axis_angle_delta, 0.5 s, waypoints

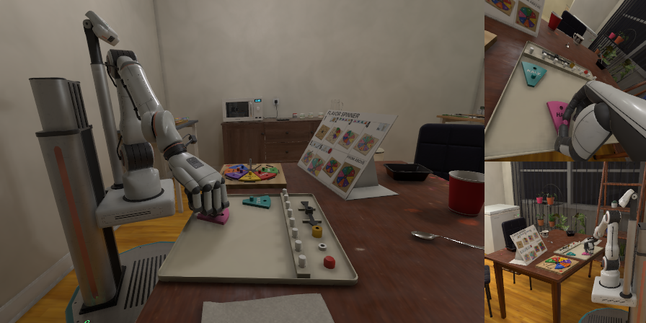R 285 -435 11, 0 1 -100, 66 -75 0, 3, tips 24 44 155, 27 76 157, 9 61 105, -14 57 94, -30 55 85. Base. Camera 214 -1045 336, 27 93 -26, 96 -29 -4

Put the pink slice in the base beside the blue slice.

position: 0.0 0.0 0.8; rotation: -0.05 0.96 0.28 0.1; gripper: 0.0; thumb: 0.1 1.2 -0.3; index: 0.1 -0.8 -0.5; middle: 0.0 0.0 -0.8; ring: 0.0 0.1 -0.7; little: 0.1 0.2 -0.6
